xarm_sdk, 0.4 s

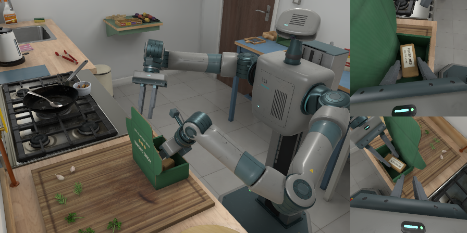R 665 -141 1079, 38 39 -84, 72 -70 0, 29. L 675 8 980, 19 -57 -80, -95 -31 0, 61. Base. Camera 1078 783 1686, -44 -74 -52, -86 50 1
right.set_servo_cartesian([665.0, -141.0, 1079.5, -179.8, -32.8, 45.7])
right.set_gripper_position(194)
left.set_servo_cartesian([675.4, 7.9, 979.7, 179.9, -37.0, -71.8])
left.set_gripper_position(405)
base.move(0.0, 0.0, 0.0)

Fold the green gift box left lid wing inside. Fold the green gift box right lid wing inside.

right.set_servo_cartesian([680.7, -157.5, 1089.5, -180.3, -32.1, 61.4])
right.set_gripper_position(196)
left.set_servo_cartesian([681.0, 70.0, 1048.1, 180.1, -35.3, -76.5])
left.set_gripper_position(199)
base.move(0.0, 0.1, 0.0)
